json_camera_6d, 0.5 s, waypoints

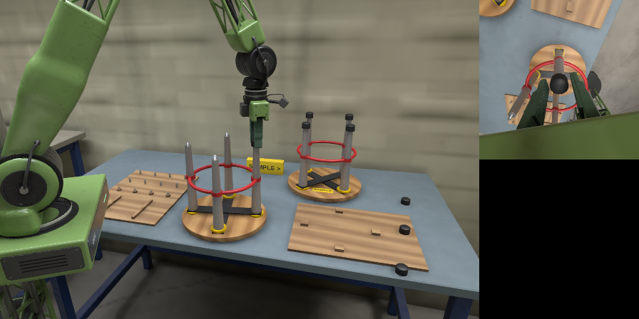R 50 -44 995, 2 93 37, 21 36 -91, 39. Base. Camera 584, -2 -93 -37
{"arm": {"position": [0.050, -0.044, 0.995], "rotation": [0.977, -0.098, 0.188, 0.211, 0.359, -0.909], "gripper": 0.039}, "base": [0.000, 0.000, 0.000]}

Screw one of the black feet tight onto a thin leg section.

{"arm": {"position": [0.050, -0.044, 0.995], "rotation": [0.979, -0.095, 0.180, 0.202, 0.359, -0.911], "gripper": 0.021}, "base": [0.000, 0.000, 0.000]}
